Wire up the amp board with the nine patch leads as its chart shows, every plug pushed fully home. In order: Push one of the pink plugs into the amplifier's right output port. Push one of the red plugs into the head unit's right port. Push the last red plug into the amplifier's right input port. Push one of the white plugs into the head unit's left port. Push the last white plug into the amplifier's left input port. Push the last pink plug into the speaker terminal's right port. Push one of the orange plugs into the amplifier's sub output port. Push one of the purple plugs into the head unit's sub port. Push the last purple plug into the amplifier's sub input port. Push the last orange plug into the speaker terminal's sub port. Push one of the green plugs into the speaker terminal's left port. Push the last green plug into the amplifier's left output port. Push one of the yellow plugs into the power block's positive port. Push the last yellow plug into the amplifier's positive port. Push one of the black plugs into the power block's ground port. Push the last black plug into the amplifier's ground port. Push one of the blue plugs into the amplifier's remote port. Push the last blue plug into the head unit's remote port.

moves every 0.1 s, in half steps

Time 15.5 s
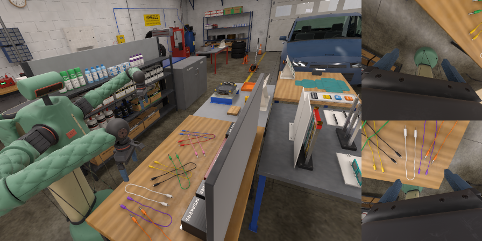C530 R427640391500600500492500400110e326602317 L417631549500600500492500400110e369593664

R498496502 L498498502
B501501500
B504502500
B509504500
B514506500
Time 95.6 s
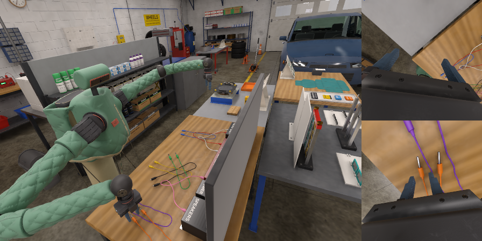C530 R421697372499600500570500572036e299649339 L549637632499600500509500400110e438601688

R498540502e509492495
R498524502e511492496
R498510502e510498498
Re511494496
R498500502500500500464
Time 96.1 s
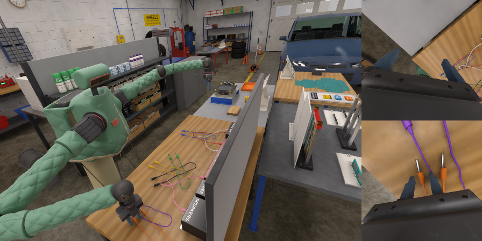C530 R421704372500600500570500572036e299648339 L549637632500600500509500400110e438601688

hold
hold
hold
hold
hold
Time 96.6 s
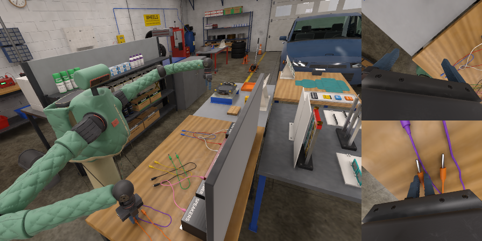C530 R421704372500600501570500572013e299648339 L549637632499600500509500400110e438602688

hold
hold
hold
R498482502
R500458502e515496494
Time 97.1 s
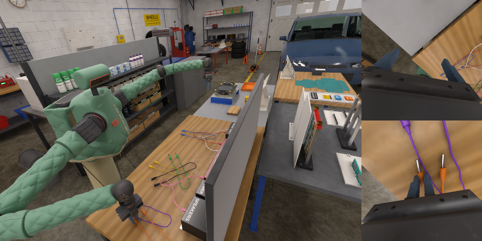C530 R421703372500600500570500572013e299648339 L549637632499600500509500400110e438602688

R505426507500494500500e526496492
R516406515500482500500e541484484
R541420539500452500500e575460471
R565448563500424500500e615440465
R577476575500410500500e629428465
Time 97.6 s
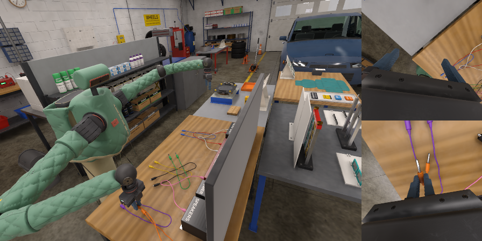C530 R429685379500600500544500590013e312642334 L549637632500600500509500400110e438601688

R583490578500404500500e638424473
R579500577500404500500
R579496575500406498500
R577500577502406498500
R579498577502406498500
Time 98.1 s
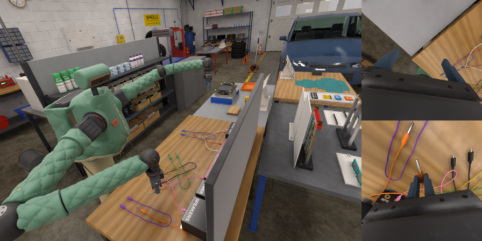C530 R451685398499600500460500592013e345624330 L549637632499600500509500400110e438601689

R581500575502404498500e643434518
R581500575502406498500e640438526
R581498575500406498500e638442534
R577500575500406498500e633452541
R579500575502406498500e632458549
